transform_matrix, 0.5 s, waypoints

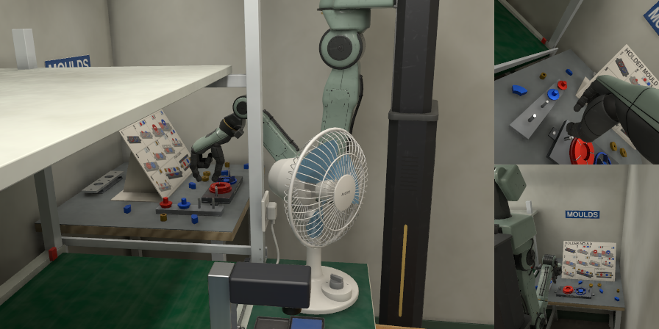R 497 42 897, 6 -7 -100, 97 25 4, 15, tips 20 32 148, 20 81 150, 8 51 87, -13 48 79. Base. Camera -149 1437 1371, 33 -90 -27, -94 -33 -3
matrix: -0.245 0.968 0.063 0.497 0.966 0.249 -0.068 0.042 -0.082 0.044 -0.996 0.897; gripper: 0.015; thumb: 0.020 0.032 0.148; index: 0.020 0.081 0.150; middle: 0.008 0.051 0.087; ring: -0.013 0.048 0.079
base: 0.000 0.000 0.000

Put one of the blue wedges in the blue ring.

matrix: -0.440 0.886 0.145 0.481 0.876 0.459 -0.148 0.177 -0.198 0.062 -0.978 0.852; middle: 0.008 0.052 0.089
